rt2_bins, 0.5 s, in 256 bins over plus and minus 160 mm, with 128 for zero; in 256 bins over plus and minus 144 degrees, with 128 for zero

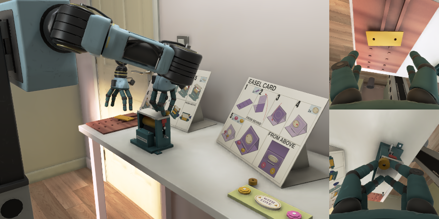R 454 -43 147, -5 12 -99, -94 -33 0, 19, tips 19 -18 131, 19 18 131, -19 7 127, -19 -7 127. L 467 326 86, -18 -4 -98, 24 -97 0, 109, tips 19 62 131, 19 -63 131, -19 -63 131, -19 63 131. Base. Camera -228 -994 479, 57 78 -27, 80 -60 -3

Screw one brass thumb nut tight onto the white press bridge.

0 141 122 128 128 128 72 246 128 128 128 128 128 128 128 128 128 128 128 128 128 128 128 128 128 128 7 128 128 128 128 128 128 128 128 128 128 128 128 128 128 128
